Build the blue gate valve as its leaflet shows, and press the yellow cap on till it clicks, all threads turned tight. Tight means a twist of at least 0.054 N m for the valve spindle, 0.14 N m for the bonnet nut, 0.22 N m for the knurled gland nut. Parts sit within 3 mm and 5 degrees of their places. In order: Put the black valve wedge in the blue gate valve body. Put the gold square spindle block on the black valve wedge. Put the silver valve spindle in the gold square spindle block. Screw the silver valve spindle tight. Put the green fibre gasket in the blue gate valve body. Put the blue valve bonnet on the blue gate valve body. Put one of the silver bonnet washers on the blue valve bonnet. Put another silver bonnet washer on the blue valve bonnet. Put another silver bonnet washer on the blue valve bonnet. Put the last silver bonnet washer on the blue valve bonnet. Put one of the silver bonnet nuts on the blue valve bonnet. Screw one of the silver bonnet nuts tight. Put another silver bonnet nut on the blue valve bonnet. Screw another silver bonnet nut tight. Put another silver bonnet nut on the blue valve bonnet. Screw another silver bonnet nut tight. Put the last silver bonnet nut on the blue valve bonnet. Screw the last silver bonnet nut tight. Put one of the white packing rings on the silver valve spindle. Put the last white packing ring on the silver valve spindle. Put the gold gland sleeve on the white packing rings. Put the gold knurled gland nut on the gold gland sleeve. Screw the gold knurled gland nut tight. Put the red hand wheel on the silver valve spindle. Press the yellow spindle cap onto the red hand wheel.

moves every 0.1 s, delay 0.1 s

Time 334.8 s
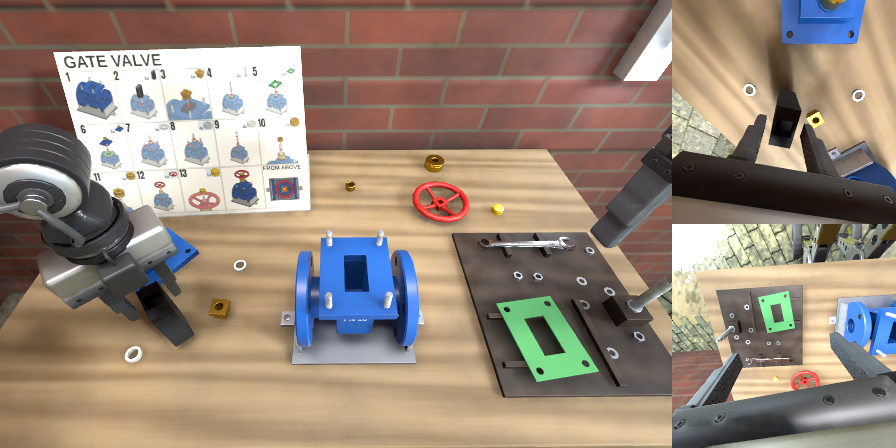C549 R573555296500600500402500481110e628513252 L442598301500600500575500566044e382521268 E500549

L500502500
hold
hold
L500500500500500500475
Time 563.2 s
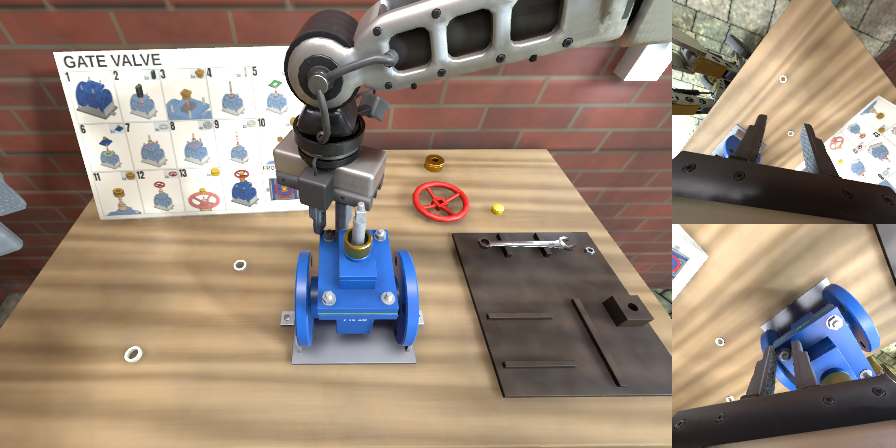C549 R500584319500600500592500462020e567508304 L431555295500600500449500586043e377511249 E500549

R526482520500489500500
R540490531500481500504
R547497537500476500500
R549501538500472500500e528509494
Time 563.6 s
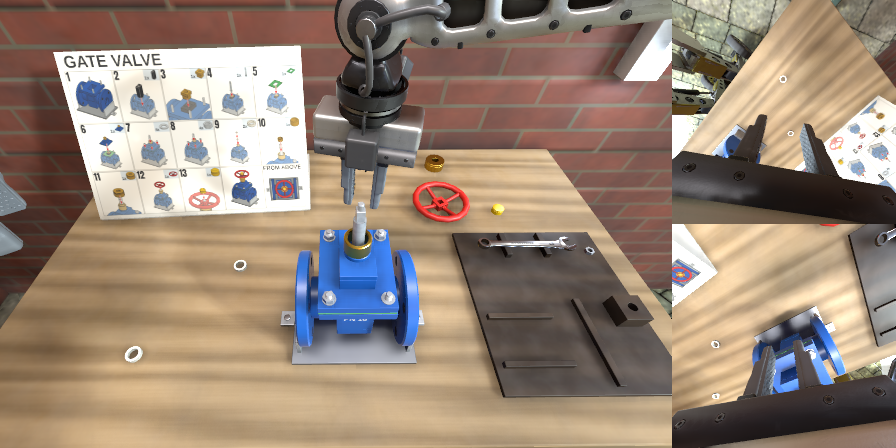C549 R513577329500600500598500481024e576507302 L431555295500600500449500586043e376511249 E500549

R549503538500468499500
R549503538501466500500
R550505535500464500500
R552506531500462500500
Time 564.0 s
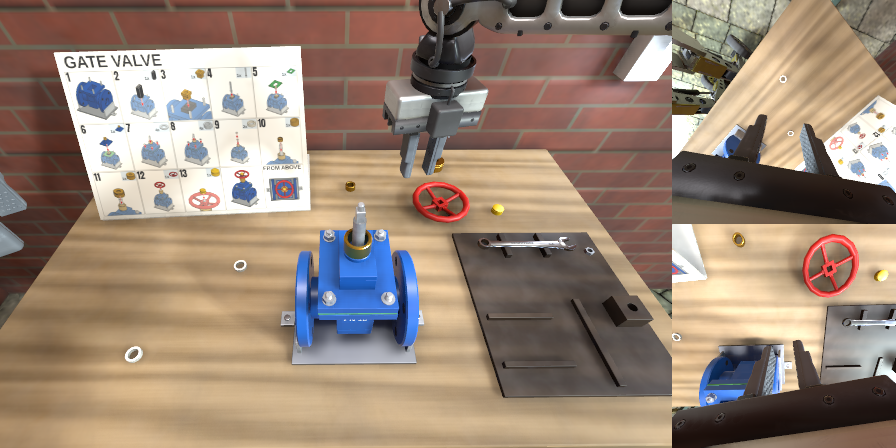C549 R534579346499600500596501528024e587512300 L431555295500600500449500586043e377511249 E500549

R555508524501460499500
R558511517501460500500
R559514508500460500500
R558517500500460500500
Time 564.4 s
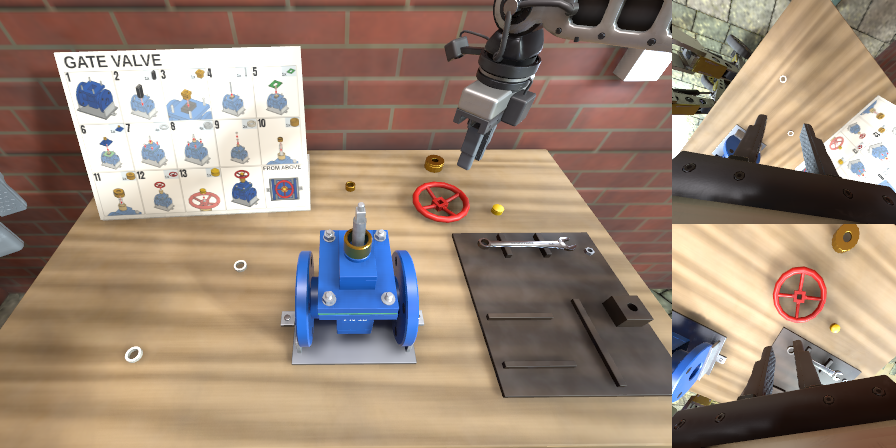C549 R558583355499600500565501576024e596518296 L431555295500600500449500586043e377511249 E500549

R557519492501461500500
R556521486501462500500e530508475
R555521483500464499500
R554521482500466499500
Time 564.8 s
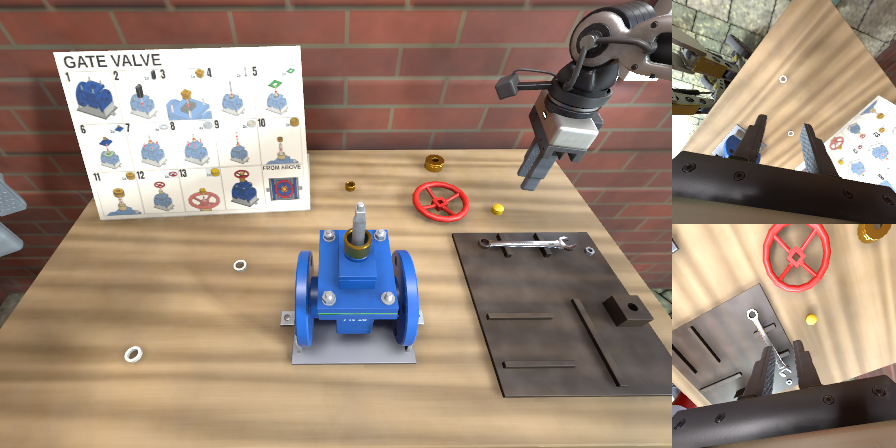C549 R583591351500600500514500599024e609523287 L431555295500600500449500586043e376511249 E500549

R554522481500468500500
R553523481500471500500
R550525483500476500500
R545527485500481500500
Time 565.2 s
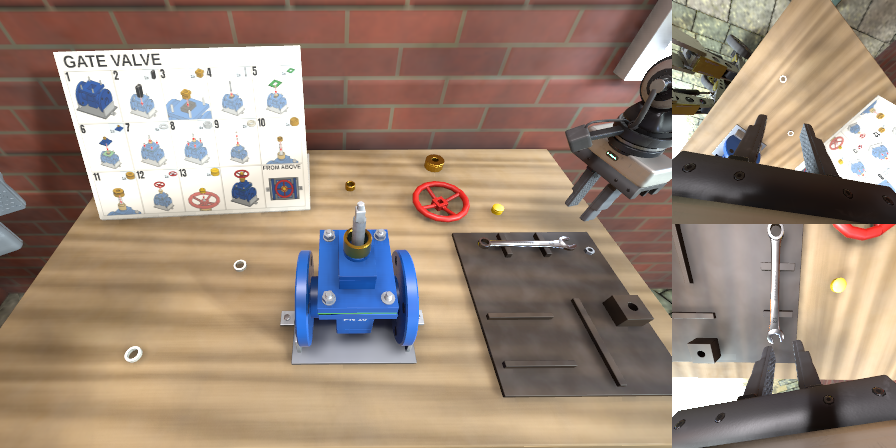C549 R606601344500600500470500595024e619528276 L431555295500600500449500586043e376511249 E500549

R532526489500489499500
R517522494
R506512498
R501504500
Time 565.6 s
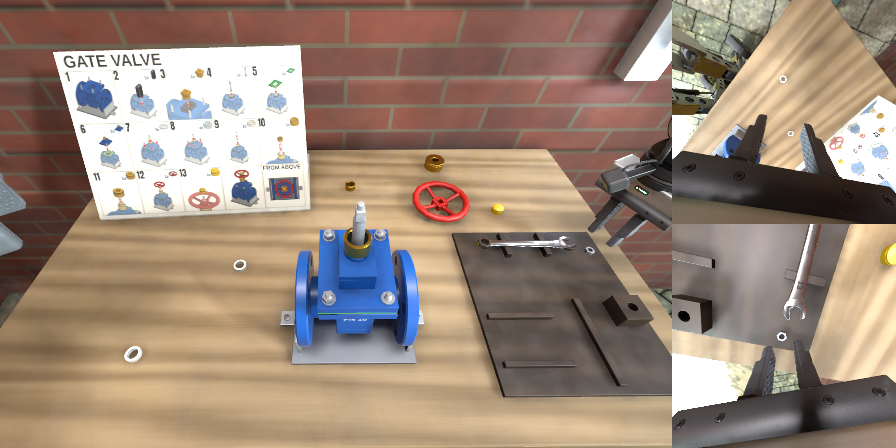C549 R618611340500600500457500590024e622532271 L431555295500600500449500586043e377511249 E500549

hold
hold
R500505500
R500510499
R500513499
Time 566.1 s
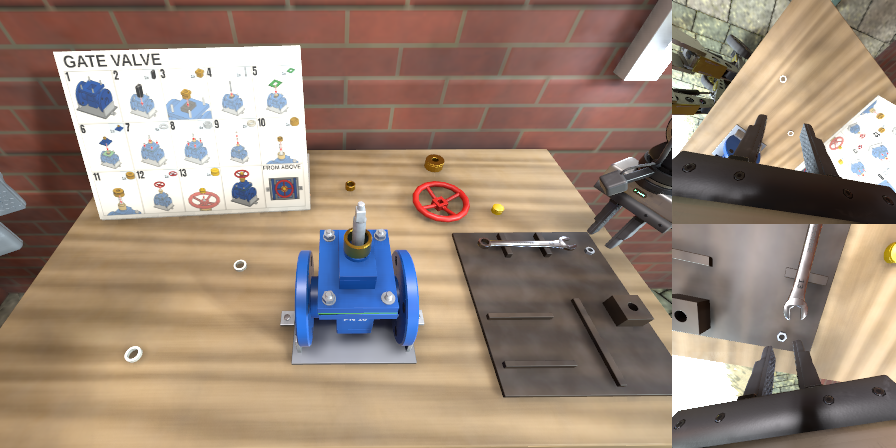C549 R618612340500600500457500590024e622533272 L431555295500600500449500586043e377511249 E500549

R500513500500499500500
R500512500
R500510500
R500507500
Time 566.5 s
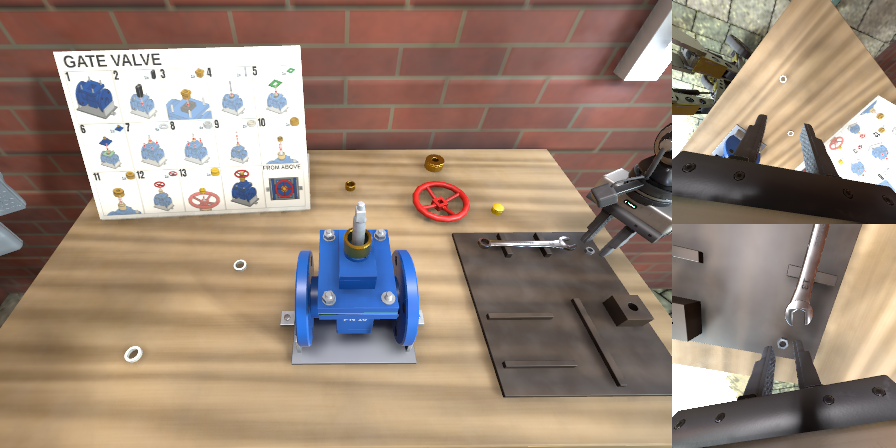C549 R618617339500600500456500590024e621535273 L431555295500600500449500586043e377511249 E500549

R500504500
hold
hold
R500500500500500500483
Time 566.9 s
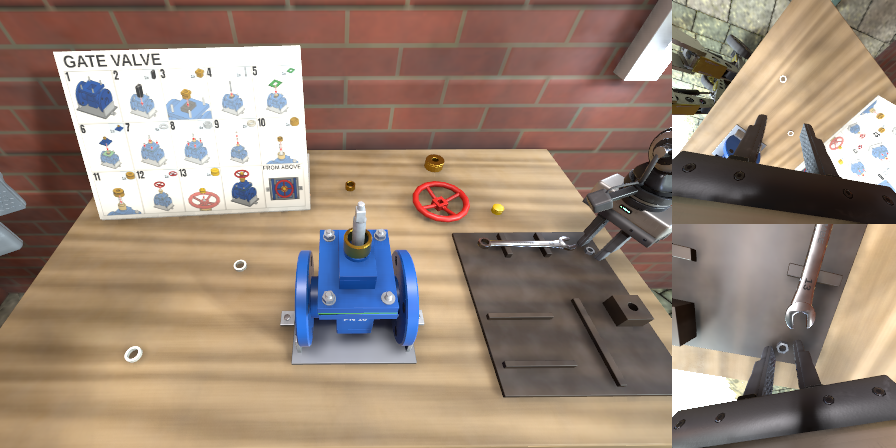C549 R618620339500600500456500590024e621536273 L431555295500600500449500586043e377511249 E500549

hold
hold
hold
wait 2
R499487499e502490498
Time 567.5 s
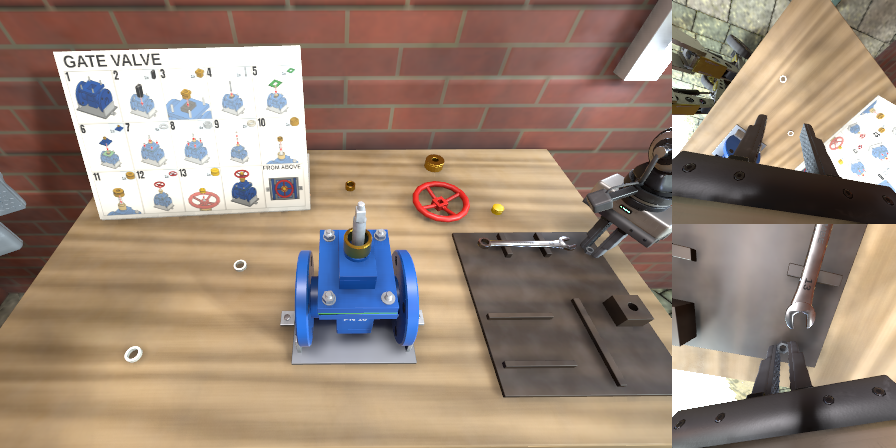C549 R618620339500600500456500590012e621536273 L431555295500600500449500586043e377511249 E500549

R495473498500501500500e505486493
R482461492500502501500
R467458486500503501500
R456462481500504500500
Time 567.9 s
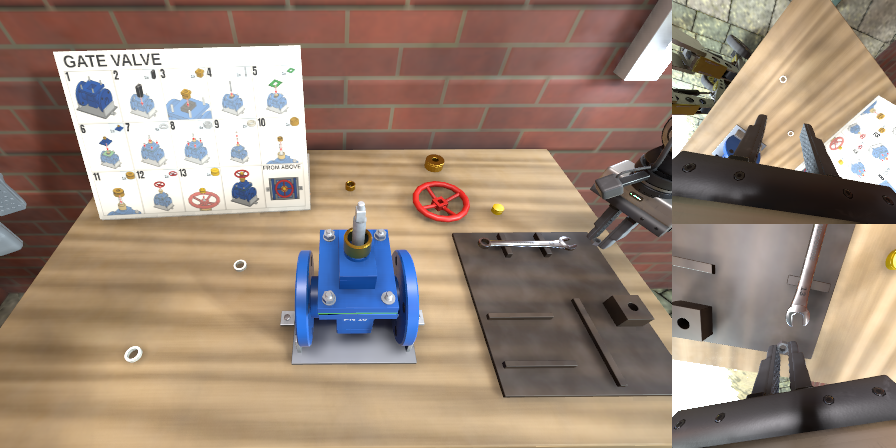C549 R614610338500600500458500591012e623531270 L431555295500600500449500586043e377511249 E500549

R448471477499505500500
R444479476499506500500
R442483476499506500500
R441485475499506500500e496491508
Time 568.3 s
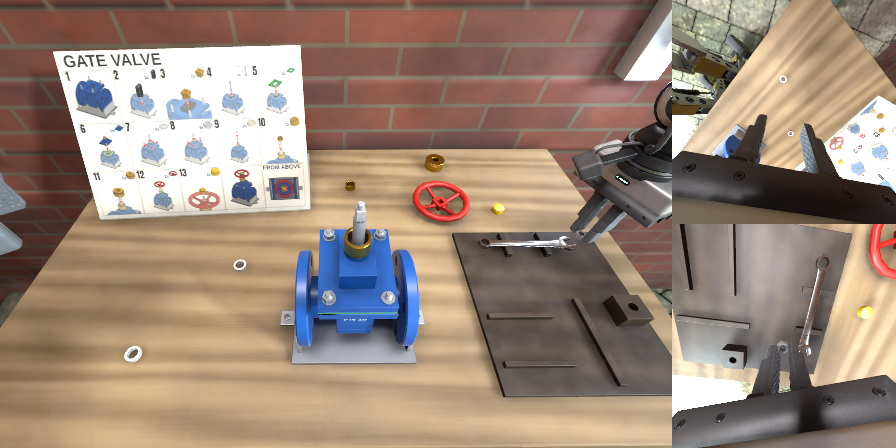C549 R593596329500600501464500593012e625527265 L431554295500600500449500586043e377511249 E500549

R441485475500506500500e493489513
R442485475500507501500e488488519
R442485475499507501500e485490524
R441485475499506501500e480490529
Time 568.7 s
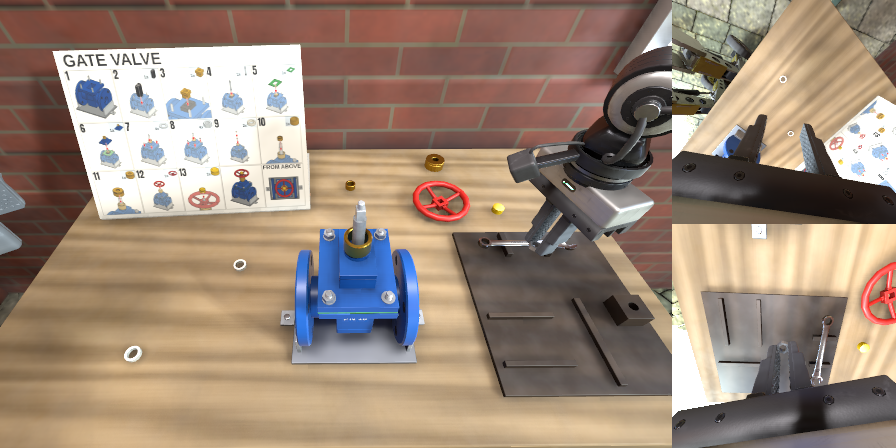C549 R568589318501600501473499596012e622523271 L431554295500600500449500586043e377511249 E500549

R442485475499506500500e473486533
R442485475500506500500
R442485475500505501500
R443485476500504501500
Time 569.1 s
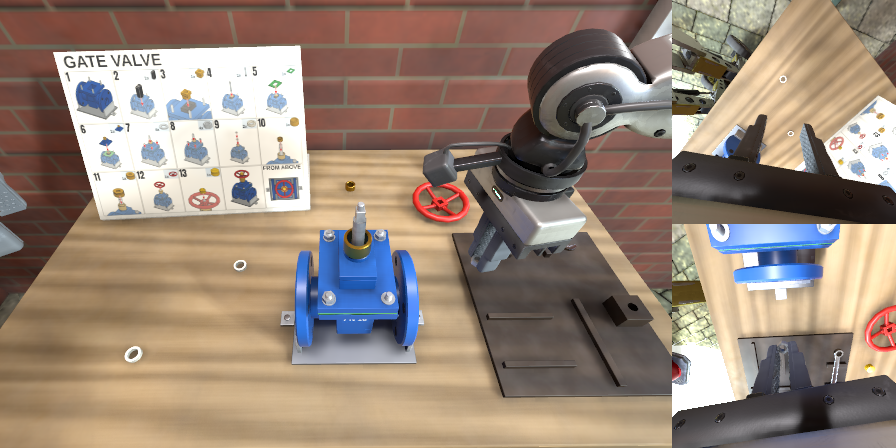C549 R543583307501600500482500598012e610517285 L431555295500600500449500586043e377511249 E500549

R447486478500504500500
R459489482
R472493488499501501500e474490512
R486496494
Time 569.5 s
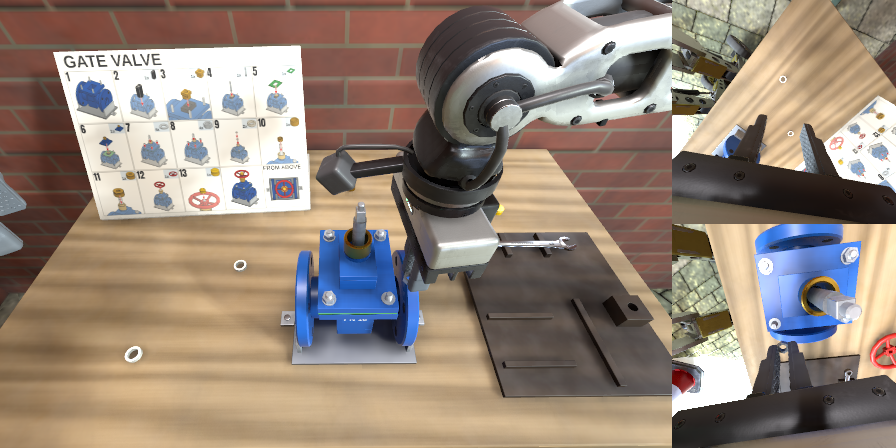C549 R523578298501600501486500599012e592511297 L431555295500600500449500586043e377511249 E500549

hold
hold
hold
hold
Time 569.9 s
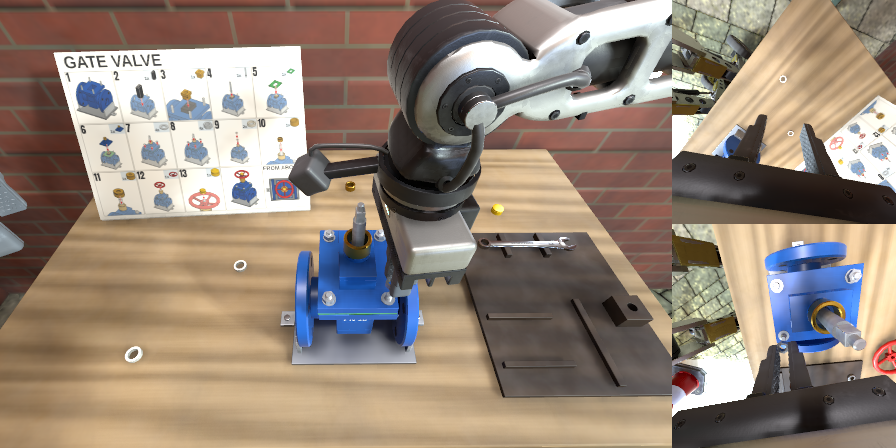C549 R518576295500600500487500599012e589510298 L431555295500600500449500586043e377511249 E500549

R500505500
R500509500
R499511500
R499511500
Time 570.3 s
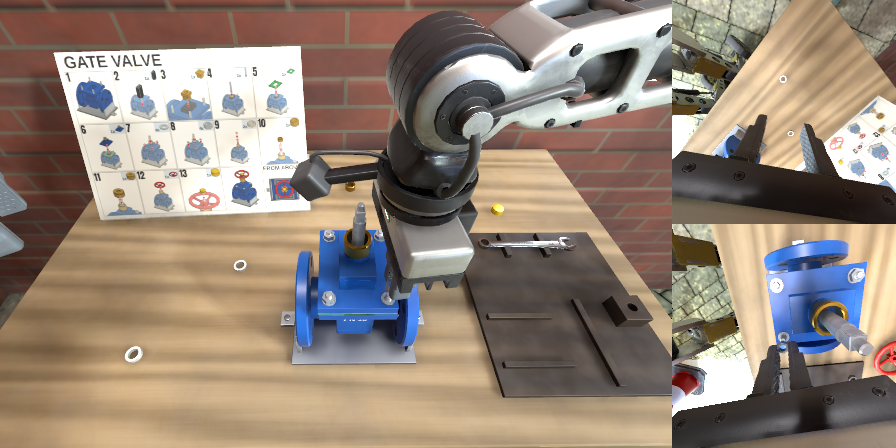C549 R518578295500600499487501599012e589511299 L431555295500600500449500586043e377511249 E500549

R500510500
R501507500
R500504500
R500503500
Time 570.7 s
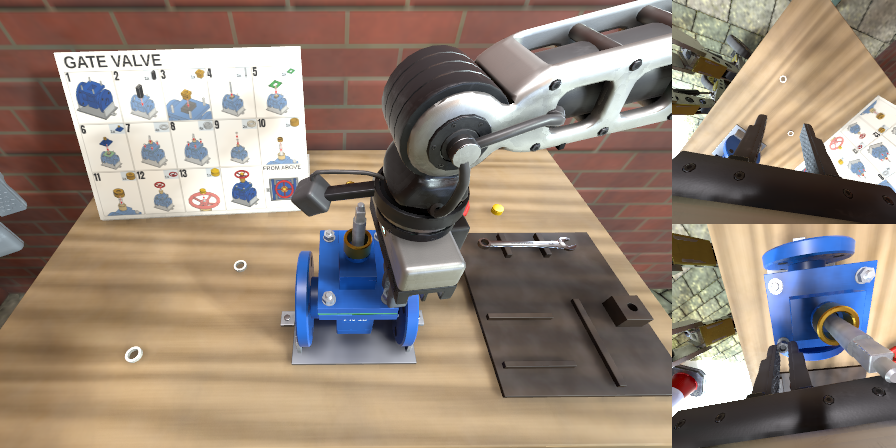C549 R518582295500600500487501599012e588513299 L431555295500600500449500586043e377511249 E500549

hold
hold
R500502499500523500500
R499501498500547500500
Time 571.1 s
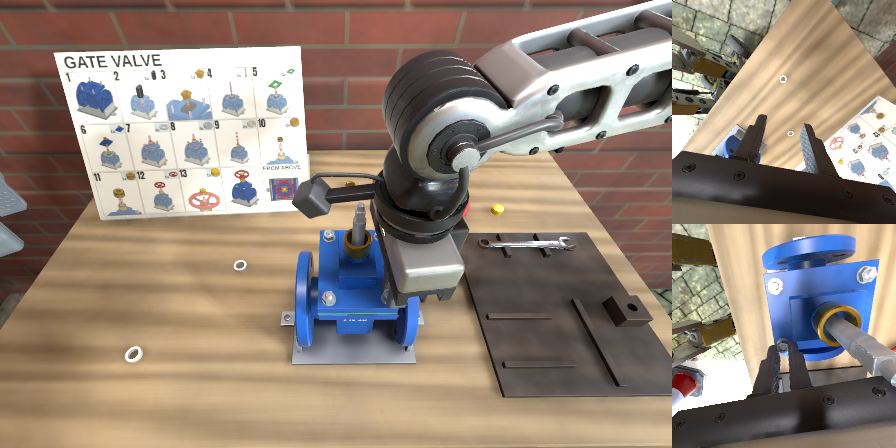C549 R518583295500600500491500600012e588514300 L431555295500600500449500586043e376511249 E500549

R499501498500556500500e497493499
R499501498500557500500
R498501498500557500500
R498501499500557500500
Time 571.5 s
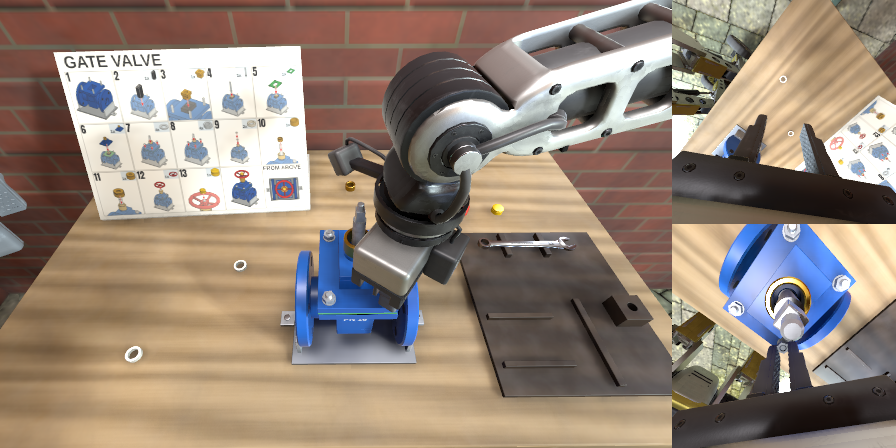C549 R518583294500600499566500575012e588511299 L431555295500600500449500586043e377511249 E500549

R497501499500557500500e495491499
R497501500500557500500
R497501500500557500500
R497500501500553500500
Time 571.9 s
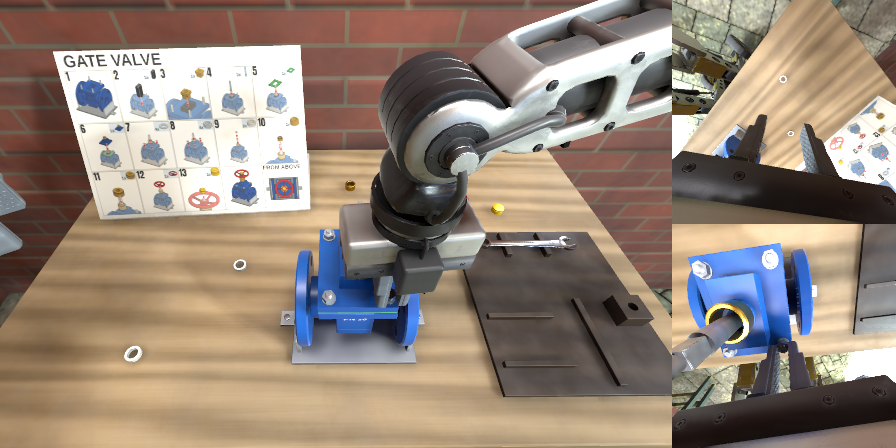C549 R517582294500600500599500512012e586508299 L431555295500600500449500586043e377511249 E500549

R498500501500534500500
R499500500500509500510
R501500500500479500508
R502500500501456500500e502502500
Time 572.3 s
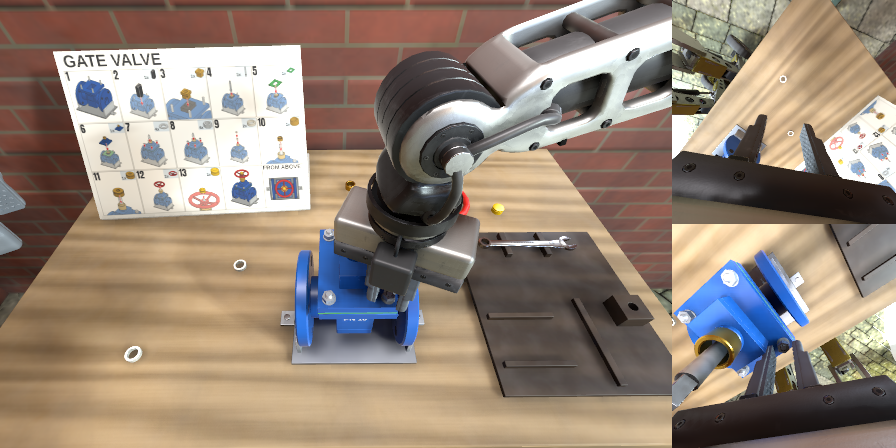C549 R516582294500600500595500467022e585506299 L431554295500600500449500586043e377511249 E500549

R502500500501446500500
R503500500500444500500
R503501501500443500500
R502500501500443500500
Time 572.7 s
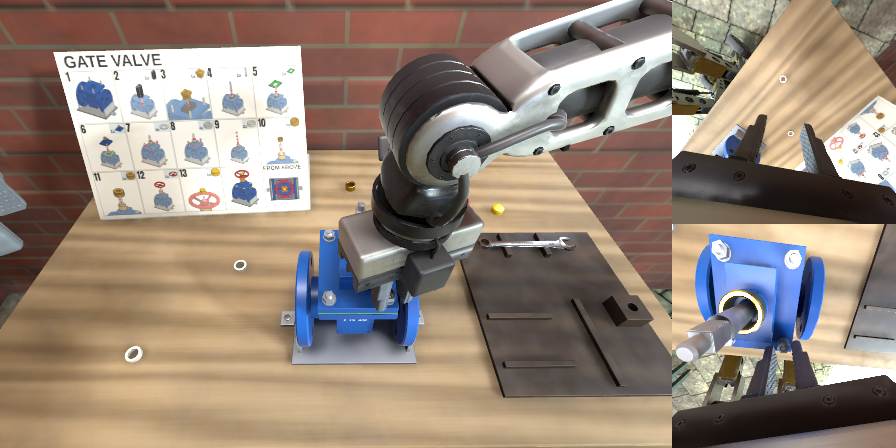C549 R517583294500600500590500544020e587509299 L431555295500600500449500586043e377511249 E500549

R501500502500443500500e502504500
R502500502500444500500
R501500503500444500500
R500500502500447500487
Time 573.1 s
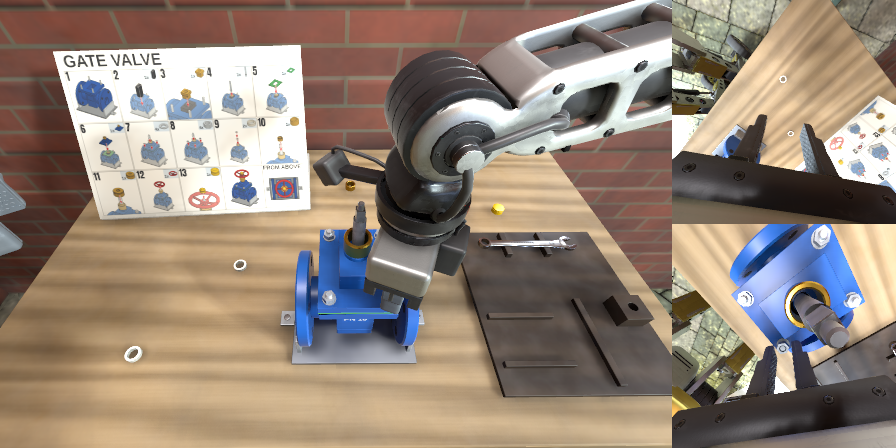C549 R518583295500600500537500593020e588511299 L431555295500600500449500586043e377511249 E500549

R500500501500467500500
R500500501501488500500
hold
R500500500500504500500
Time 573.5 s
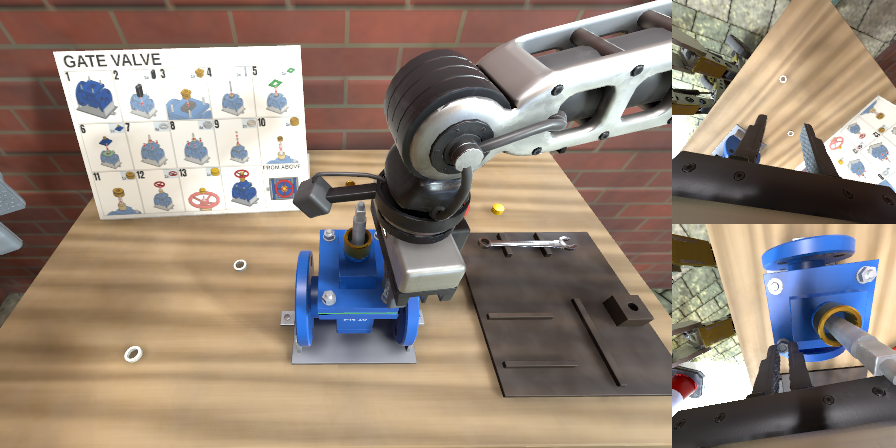C549 R518583295500600500487500599012e589514299 L431555295500600500449500586043e377511249 E500549

R500500499500523500500
R500500498500544500500e498492499
R499500498500554500500
R499500498500556500500
